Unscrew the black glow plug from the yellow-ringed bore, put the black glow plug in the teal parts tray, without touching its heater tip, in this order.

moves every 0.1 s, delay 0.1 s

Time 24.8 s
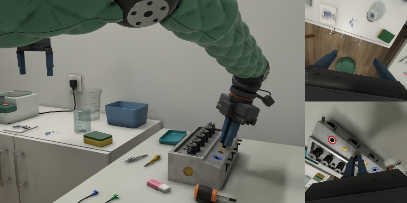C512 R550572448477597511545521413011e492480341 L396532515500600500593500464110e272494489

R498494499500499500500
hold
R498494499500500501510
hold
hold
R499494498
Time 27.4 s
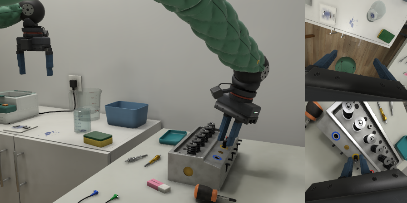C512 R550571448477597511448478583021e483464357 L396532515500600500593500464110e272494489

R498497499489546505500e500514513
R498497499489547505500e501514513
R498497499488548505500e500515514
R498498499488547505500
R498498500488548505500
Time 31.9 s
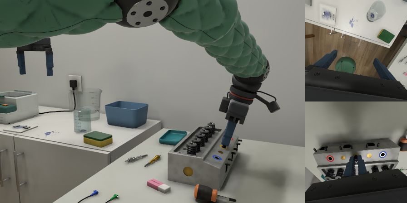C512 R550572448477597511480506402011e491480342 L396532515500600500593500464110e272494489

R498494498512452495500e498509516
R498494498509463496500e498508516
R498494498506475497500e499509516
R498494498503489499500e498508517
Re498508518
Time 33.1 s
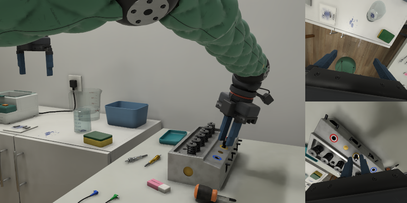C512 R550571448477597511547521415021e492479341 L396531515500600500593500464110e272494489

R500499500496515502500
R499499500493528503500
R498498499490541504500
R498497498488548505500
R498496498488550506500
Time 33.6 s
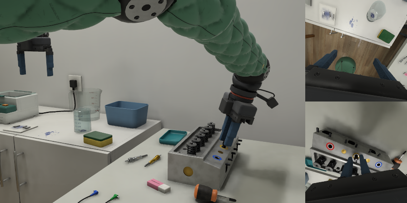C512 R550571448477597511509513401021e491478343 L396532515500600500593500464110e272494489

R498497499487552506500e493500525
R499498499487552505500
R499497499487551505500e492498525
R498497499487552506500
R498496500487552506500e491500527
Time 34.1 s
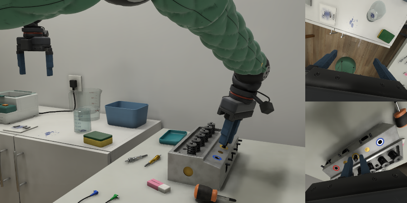C512 R550571448476597511424488436021e488472347 L396532515500600500593500464110e272494489

R498498498487551505500e492501526
R498498499488551505500
R499498499488552505500e492503526
R499497498488551506500
R498497499488548506500
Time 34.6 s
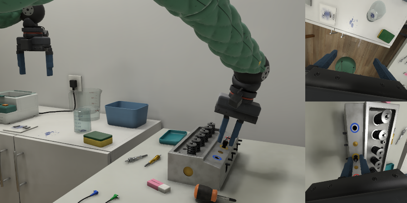C512 R550571448477597511409474531021e484466353 L396532515500600500593500464110e272494489

R498498499488546505500e497512519
R499498499488547505500e499514514
R499498498489547505500
R498498498489547505500e500513512
R498497500488547505500
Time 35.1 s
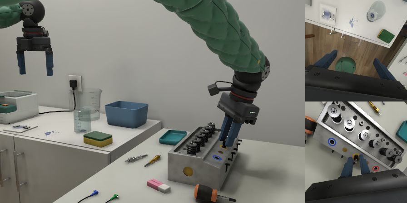C512 R550571448476597511472482594021e483464357 L396532515500600500593500464110e273494489

R499497499488546505500e500516512
R498497500489547505500
R498499498489548505500e502516510
R498497500489546505500
R499497498488548505500e500514513
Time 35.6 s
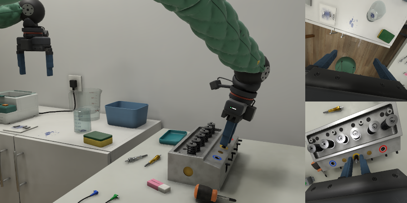C512 R550571448476597511556504582021e483464357 L396532515500600500593500464110e273494489

R498497499488550505500
R498498499489545505500e499514514
R498497500491535504500e503520509
R499498498494522502500e505521504
R499498498497512501500
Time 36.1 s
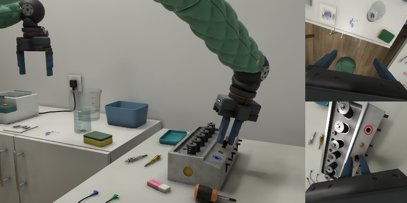C512 R550571448476597511597522512021e483464357 L396532515500600500593500464110e272494489

Re502516508
R498497499500502500500
hold
hold
R499497500500500500479
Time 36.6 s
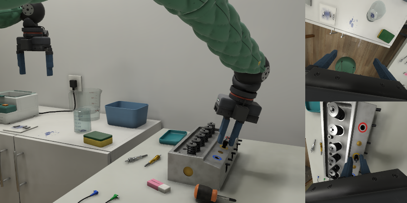C512 R550572448476597511597524500021e484466354 L396532515500600500593500464110e272494489

hold
R498497499
hold
hold
hold
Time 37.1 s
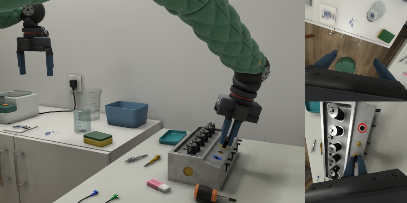C512 R550572448476597511597524500011e484466354 L396532515500600500593500464110e272494489

R497497498501495499500e502516509
R497497499504485498500e507524501
R497497498507473497500e512531495
R498497498510462496500
R498497498511454496500 L499498499
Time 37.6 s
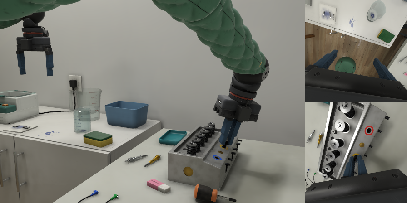C512 R550572448477597511593519530011e487470350 L396532515500600500593500464110e272494489

R497497499512451495500
R497497499512452495500 L498499500
R497497499511453495500e502519510
R497497498512452495500 L498498499
R497497499512450495500
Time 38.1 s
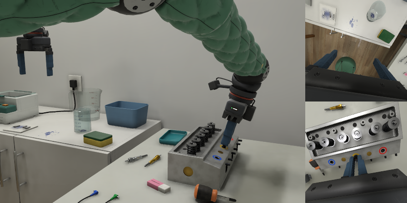C512 R550572448477597511535498594011e490476344 L396532515500600500593500464110e272494489

R498497498512450495500
R497497499512451495500e500515513
R497497499512451495500
R497496499512450495500e498510517
R498496498512450495500e497507517
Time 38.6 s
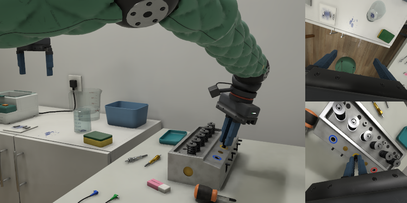C512 R550572448477597511446478581011e492480341 L396532515500600500593500464110e272494489

R498496499511451495500e497509517
R498496499511451494500e498510516
R498495499512451495500e497509516
R498495498512451495500e498509517
R498495498512450494500e498508516
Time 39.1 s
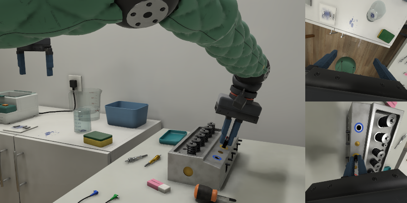C512 R550572448476597511403476500011e492480342 L396532515500600500593500464110e272494489

R498495498512451494500e498508515
R498496499512451495500e498510517
R498496499511455496500e498510517
R498496499509464496500e498508517
R498497499506476497500e498509516
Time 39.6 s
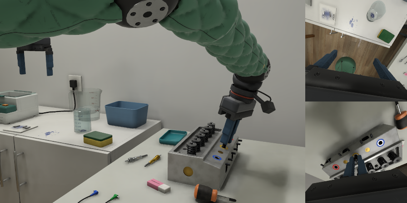C512 R550571448476597511438494422011e492480341 L396532515500600500593500464110e272494489

R498497499502489499500
R498497499501497500500
hold
hold
R497498499
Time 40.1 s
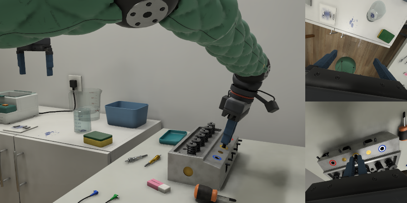C512 R550571448477597511451498413011e492480341 L396532515500600500593500464110e272494489

R497500499500500500510
hold
hold
hold
R498497498499502500500
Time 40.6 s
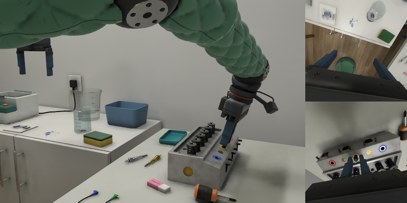C512 R550571448477597511451498413021e492480341 L396532515500600500593500464110e272494489

R499497498498510501500
R499498499495519502500
R499498499492531504500
R498497500491540505500e494499522
R498497498494545507500
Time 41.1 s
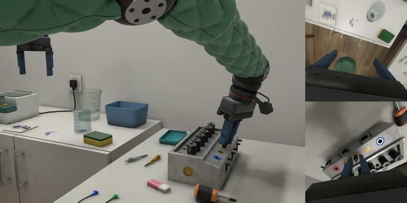C512 R550572448476596511423488437021e491479343 L396532515500600500593500464110e272494489

R498496498498544508500
R500497497505538508500
R499497499511529505500 L499498499
R499497498515518503500
R498496499518509502500
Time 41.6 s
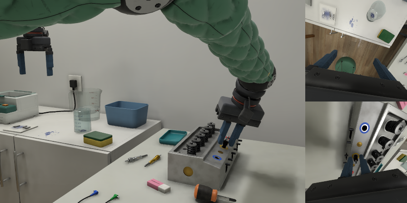C512 R550571448477591534403477497021e493477332 L396532515500600500593500464110e273494489

R499497499519505501500
R499498498519504500500
R499498498520504500500
R498497498519504500500 L498498499
R498497497518504500500
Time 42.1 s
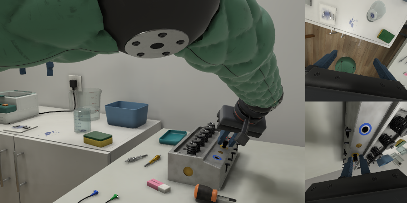C512 R550571448481573565403476498021e496488311 L396532515500600500593500464110e273494489

R499497498515503500500
R499497498510502500500
hold
hold
hold
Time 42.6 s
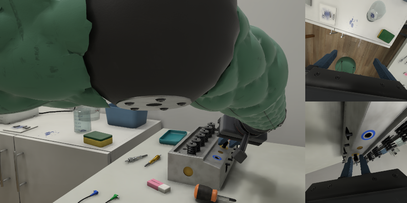C512 R550571448484560578403477498021e497496301 L396532515500600500593500464110e272494489

R498497498500500500479
L499498499
hold
hold
hold
hold
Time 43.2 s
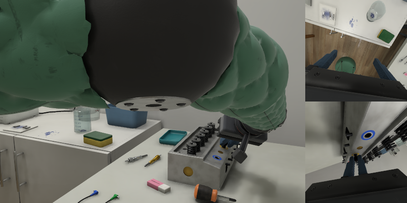C512 R550571448484560578403477498011e497496300 L396532515500600500593500464110e273494489

R498496499
R499491499
R501484498
R503477497
R504473496
R504473496
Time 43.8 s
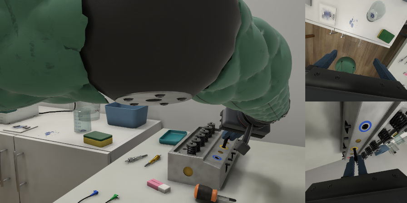C512 R552565447484560578403477498011e496495299 L396532515500600500593500464110e272494489

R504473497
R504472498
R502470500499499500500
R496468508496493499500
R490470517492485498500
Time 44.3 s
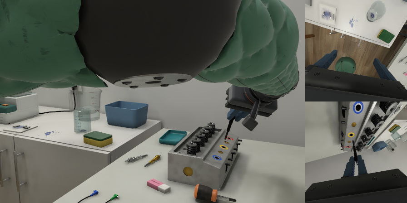C512 R554551447482561577403476496011e496492298 L396532515500600500593500464110e273494489

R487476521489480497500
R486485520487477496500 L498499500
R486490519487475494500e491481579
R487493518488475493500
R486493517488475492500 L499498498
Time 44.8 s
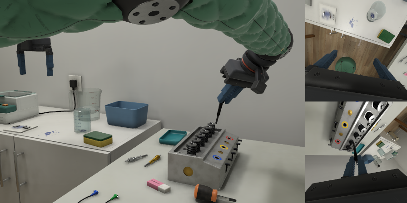C512 R548542458462577551410480463011e494480324 L396532515500600500593500464110e273494489

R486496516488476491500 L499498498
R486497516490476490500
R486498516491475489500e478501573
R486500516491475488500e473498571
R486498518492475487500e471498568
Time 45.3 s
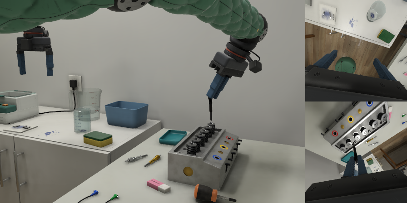C512 R542542468461591516432483429011e486474355 L396532515500600500593500464110e273494489

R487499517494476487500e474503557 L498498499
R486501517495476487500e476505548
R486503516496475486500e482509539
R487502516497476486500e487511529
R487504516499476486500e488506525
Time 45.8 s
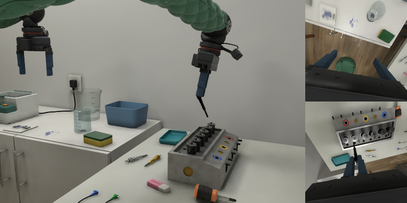C512 R535544478483598492468487406011e475467375 L396532515500600500593500464110e273494489

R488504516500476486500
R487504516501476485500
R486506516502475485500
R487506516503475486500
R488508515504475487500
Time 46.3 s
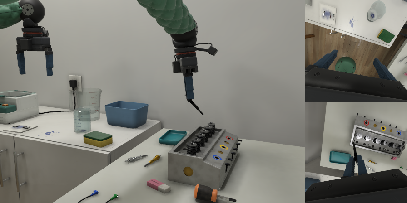C512 R529548487514599493510491401011e471460377 L396532515500600500593500464110e273494489

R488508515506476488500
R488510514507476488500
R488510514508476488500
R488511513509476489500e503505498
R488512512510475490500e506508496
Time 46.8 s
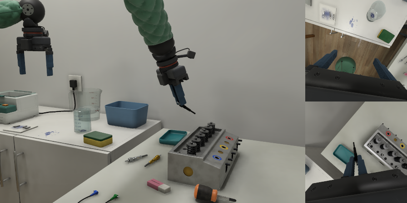C512 R524554496535593515552495415011e472455372 L396532515500600500593500464110e273494489

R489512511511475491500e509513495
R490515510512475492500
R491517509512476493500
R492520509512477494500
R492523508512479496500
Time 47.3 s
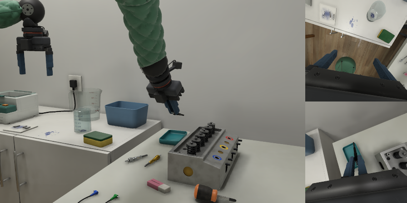C512 R519563502533580550584498446011e477457364 L396532515500600500593500464110e273494489

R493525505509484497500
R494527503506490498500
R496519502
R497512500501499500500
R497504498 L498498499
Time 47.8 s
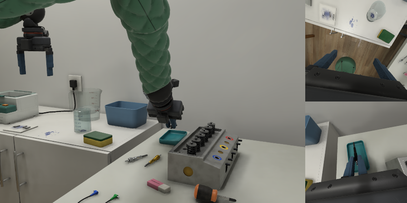C512 R517576505524573564593500464011e482468362 L396532515500600500593500464110e273494489

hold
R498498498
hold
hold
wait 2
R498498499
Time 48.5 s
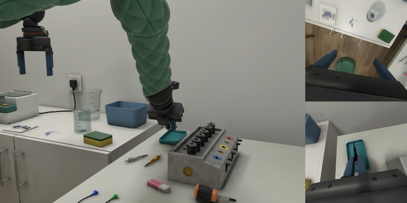C512 R517577505524573564594500465011e482469363 L396532515500600500593500464110e273494489

hold
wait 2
R498501498504501498500
R497504498508501497500e507523500
R498508498508500497500e511532496
R500512497507500497500e503521508
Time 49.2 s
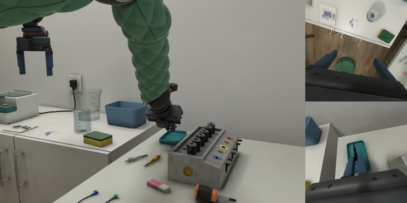C512 R516579505527568569593500464011e483472361 L396532515500600500593500464110e273494489

R498513499505500498500e494508521
R497512499e490502525
R497509499e490501525
R498505499e491501522
R500503498e492503520
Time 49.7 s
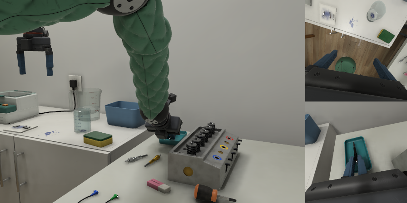C512 R516586505528563572593500464011e484475362 L396532515500600500593500464110e273494489

Re494505516
hold
hold
hold
R498498499500500500513
hold
